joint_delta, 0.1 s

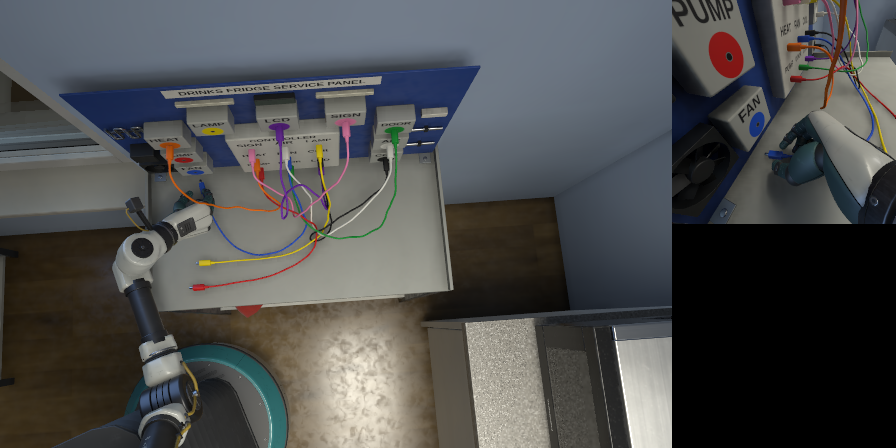R joints 16 3 70 -50 -65 134, 542 -382 36, 66 -18 -73, -27 -96 0, 10, tips 15 29 124, 15 64 125, 7 44 74, -10 40 66, -21 39 59. Torso joints 440. Base. Camera 142 -557 1270, 16 -7 -98, -41 -91 0

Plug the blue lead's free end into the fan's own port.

R505518461511546507501t500500500i499500500m500500500r500500499l500500501
